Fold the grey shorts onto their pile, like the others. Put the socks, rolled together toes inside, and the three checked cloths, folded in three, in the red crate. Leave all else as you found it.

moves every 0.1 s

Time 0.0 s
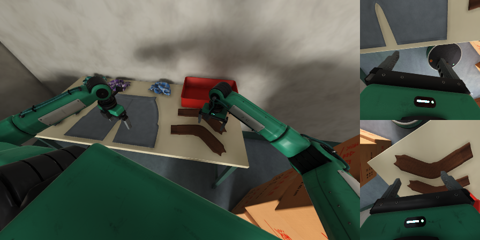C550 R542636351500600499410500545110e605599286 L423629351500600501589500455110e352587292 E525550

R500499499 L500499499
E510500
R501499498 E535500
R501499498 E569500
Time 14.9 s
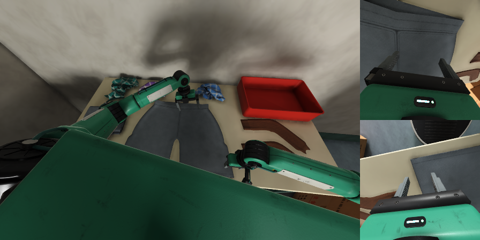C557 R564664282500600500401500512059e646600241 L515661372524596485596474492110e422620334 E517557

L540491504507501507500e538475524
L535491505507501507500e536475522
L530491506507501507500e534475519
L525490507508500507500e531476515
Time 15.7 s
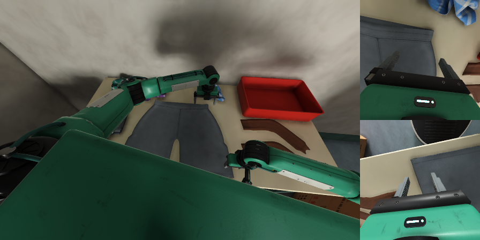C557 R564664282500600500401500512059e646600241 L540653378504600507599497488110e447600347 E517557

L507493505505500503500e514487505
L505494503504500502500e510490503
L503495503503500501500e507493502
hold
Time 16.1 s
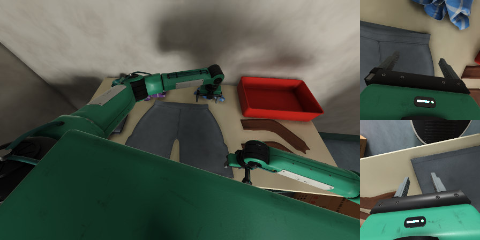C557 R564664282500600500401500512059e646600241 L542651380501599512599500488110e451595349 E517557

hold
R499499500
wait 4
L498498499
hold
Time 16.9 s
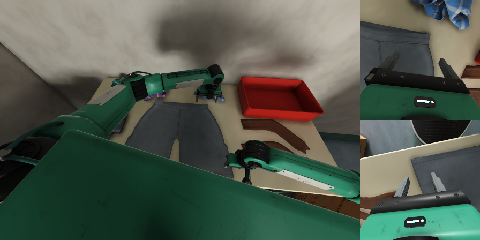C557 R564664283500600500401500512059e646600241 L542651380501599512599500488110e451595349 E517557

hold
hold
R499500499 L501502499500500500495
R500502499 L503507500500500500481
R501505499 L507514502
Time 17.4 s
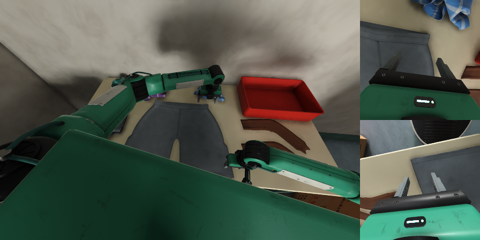C557 R565664282500600500401500512059e646600241 L543653380501599512599500488091e452595349 E517557

R501508499 L510519503500500500482
R501510499 L510524504
R500512500 L509527503501500500491
R500514500 L506528502
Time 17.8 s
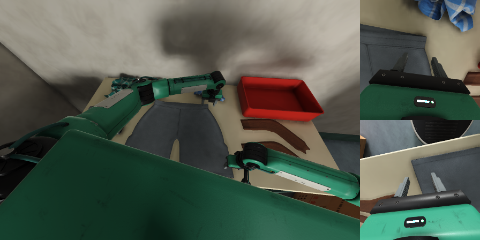C557 R565669282500600500401500512059e646601240 L548663382501599512599501488064e459599346 E517557

R499515499 L503528501
R498516499 L501527501
R499515499 L501524501e508507493
R499511499 L500517500e507504496
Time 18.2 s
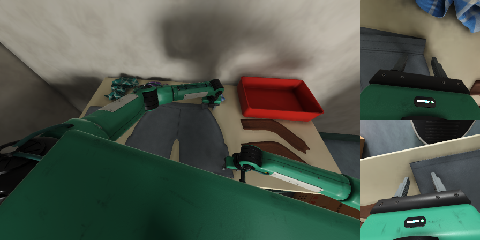C557 R565676282500600500401500512059e645604239 L549675382501599512599500488064e463604342 E517557

R499507500 L499509499
L499504499
hold
hold
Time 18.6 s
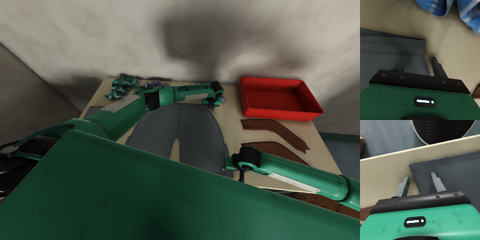C557 R565678283500600500401500512059e645604239 L549677383500599513599501488064e464604343 E517557

hold
hold
R498499500
hold
R498499500
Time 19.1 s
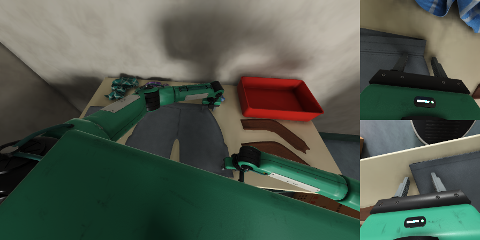C557 R565678283500600500401500512059e645605239 L549677383500599512599502488064e464604342 E517557

hold
hold
hold
R499501500
R499502500
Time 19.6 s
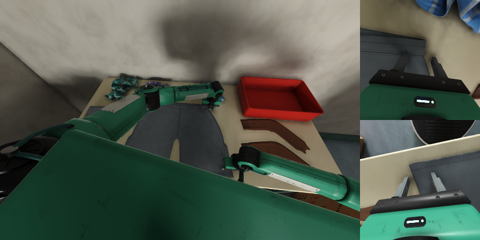C557 R565678283500600500401500512059e644605240 L549677383500599512599502488065e464604342 E517557

R499502499
hold
hold
R498501500500500500494 L497503499499500498492
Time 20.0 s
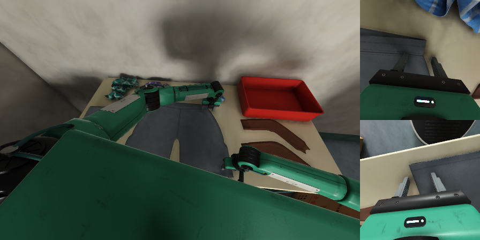C557 R565678283499600500401499512059e645605239 L549677383500599512599501488063e464604342 E517557

R497501500500500499486 L496503499499500498484
R496501500500500499500 L495503499
R496501500500500499490 L496503500500500499490
R495501499500500500490 L495503500500500499490
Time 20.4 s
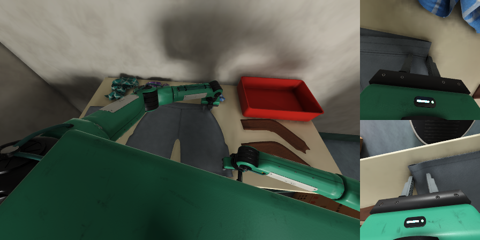C557 R564678283500600500401500512035e644606240 L548677383500599512599501488038e463604343 E517557

R496501499500500500494 L495503499500500499490
R496501500 L494503500
R495501500500500499492 L495503500500499499494
R495501500 L494503500
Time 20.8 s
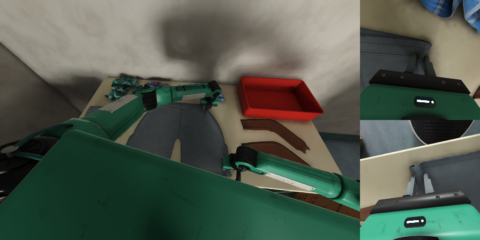C557 R562678283500600501401500512021e643606241 L546677383501599512599500488023e461605343 E517557

R495501500500500500492 L494503500500500499490
R496501499 L493503500500500500490
R496501499500500500493 L494503500500500500495
R495501499499500499493 L494503500
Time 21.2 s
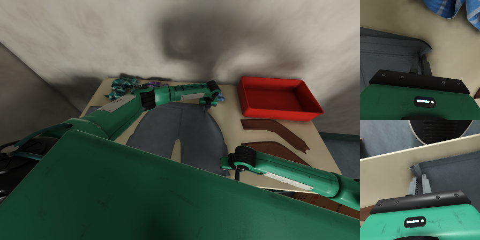C557 R561678284500600501401500512012e642607242 L545677383501599512599500488009e459605344 E517557

R495502500499500499494 L493503500
R495502500500500500494 L493503500
R495502499500500500494 L493503500
hold
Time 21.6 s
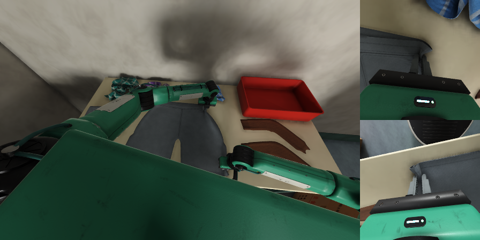C557 R559678284500600500401500512011e641608244 L544677383502599512599500488009e457605344 E517557

R498502499
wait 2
R498498499 L496500500
R497493499 L496497500
R495485500 L496491500
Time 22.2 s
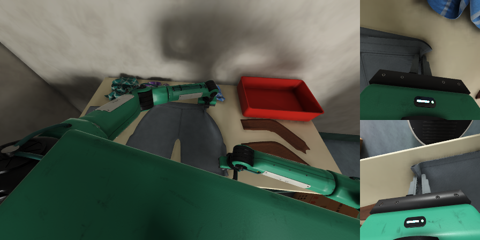C557 R559676283500600500401500512010e641608244 L543676383501599512599500488008e456605344 E517557

R493476500 L496485500500500500495
R490469500 L495481500
R488467500 L494480500
R485468501 L493481500
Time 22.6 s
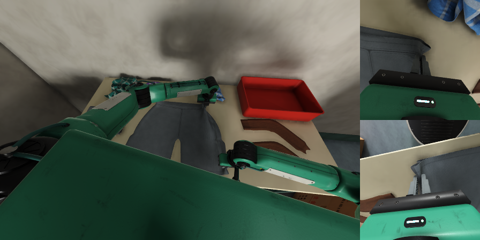C557 R555664284500600500401500512010e640606249 L541669383501599512599500488004e453602345 E517557

R484470501 L493483500e493491505
R482471501 L492484501e493491505
R479472501 L491484501e492492504
R476473501 L490485500
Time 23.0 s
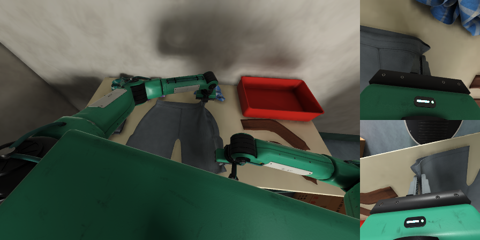C557 R548652285500600500401500512010e636606259 L538663384501599512599500488004e449599347 E517557

R474474502 L489486500
R472475502e479493538 L488487501
R471477502e478479544 L488487501
R472480502e479470545 L488489501
